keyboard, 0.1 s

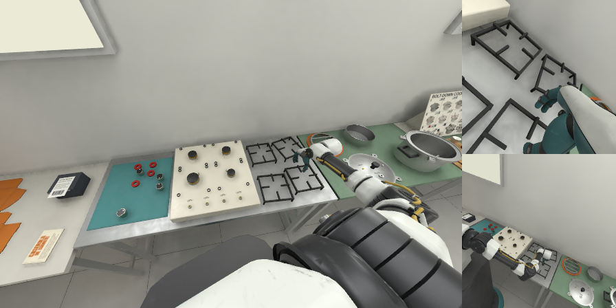R 377 682 512, 3 99 -15, -24 15 96, 61, tips 15 9 124, 24 85 126, 7 85 125, -10 40 66, -21 39 59. Base. Head -26 49. Camera 760, 0 75 66, 100 0 0

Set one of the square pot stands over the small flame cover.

> d1 f1 w1
